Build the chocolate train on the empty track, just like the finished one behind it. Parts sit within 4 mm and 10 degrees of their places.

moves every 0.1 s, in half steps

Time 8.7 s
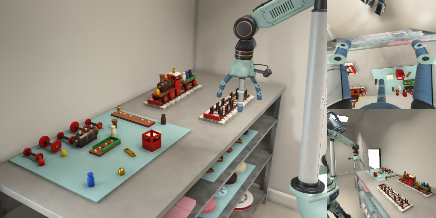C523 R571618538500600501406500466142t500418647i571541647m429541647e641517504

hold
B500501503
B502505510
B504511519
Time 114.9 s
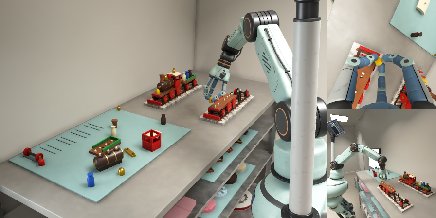C523 R559648623464591480420482557016t500483646i512507645m485509647e587558556

R540504522505498504500
R521512511503498501500
R508510505
hold
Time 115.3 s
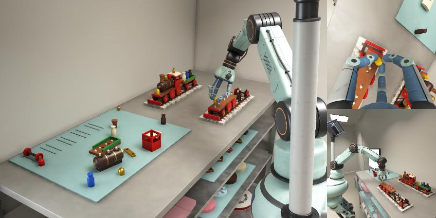C523 R564650626463591481420480556016t500483646i512507645m485509647e590560557

R500500500
hold
hold
R500508500503500501500
R500516500504500500500
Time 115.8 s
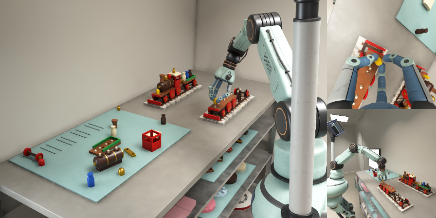C523 R564651626463591482420479556016t500483646i512507645m485509647e590560557

R502518499503500498500
R501520497
R500518500
R500516500
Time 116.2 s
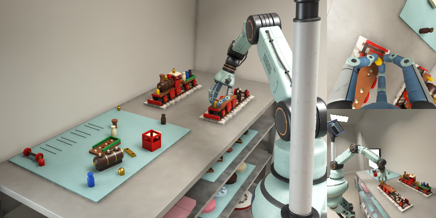C523 R564655625464592483420479556016t500483646i512507645m485509647e590560558

R500510500
hold
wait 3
Rt500501500m501498499
Rt500501500m501500500
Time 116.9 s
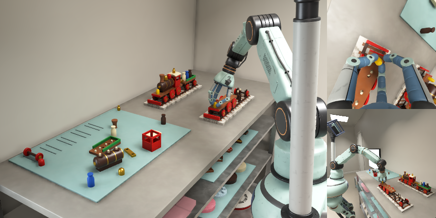C523 R564656625464592483420479556016t500483646i512507645m485509647e590561558

Rt500498500i502501500m498501500
Rt500496500i504502500m496502500
Rt500495500i505503500m496502500
Rt500497500i505503501m496502500
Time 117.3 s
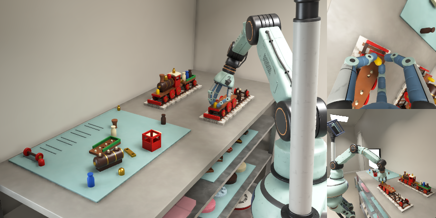C523 R564656625464592483420479556023t500479646i515508645m482511647e590561558

Ri504503501m498501500
Rt500499500i503502501
Ri503501501
Ri502501501
Rm499499500
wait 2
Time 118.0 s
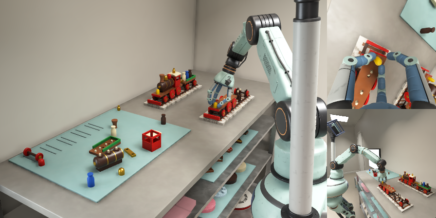C523 R564656625464592483420479556030t500477647i520511647m480511647e590561558

R500486500
R496470498t500494500i505503500m495503500
R486458490498502497500t500482500i516509500m485509500
R474452476494504494500i516509500m485509500
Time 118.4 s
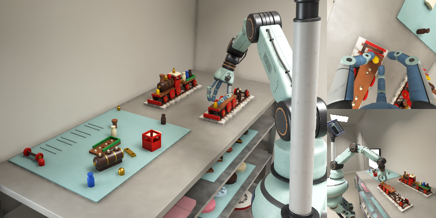C523 R563650624465592483420480556042t500470647i524514647m475514647e589558556

R453466459490504492500t500488500
R436484443487504487500
R427498435488506484500
R423504433489506483500
